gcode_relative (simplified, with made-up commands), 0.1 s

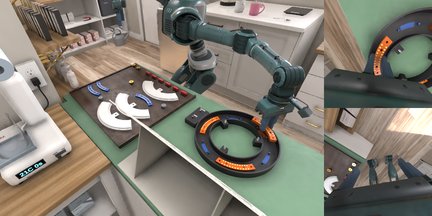R 416 -28 233, 0 0 -100, 0 -100 0, 110. L -181 752 48, -1 1 -100, 98 21 0, 20. Base. Camera 192 1206 559, 1 -76 -65, -100 4 -5

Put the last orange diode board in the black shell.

T2 G91 G1 X0.3 Y-1.0 Z-1.1 A0.0 B0.0 C0.0 S9.7
